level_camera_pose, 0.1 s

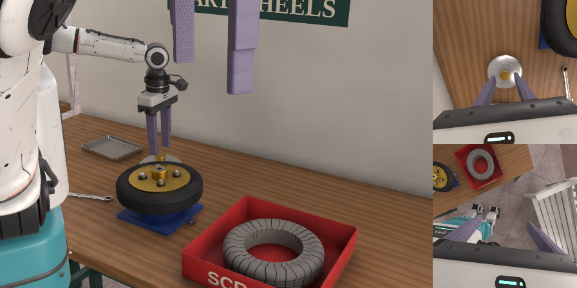R -7 128 522, 0 100 0, 44 0 -90, 128. L -153 546 1273, 0 100 0, -45 0 -89, 52. Base. Camera 620, 0 39 92, 100 -1 0
R498532381500600500544500410128 L462637568500600500455500411052 B500500500

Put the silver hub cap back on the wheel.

L462639568500600500455500411052
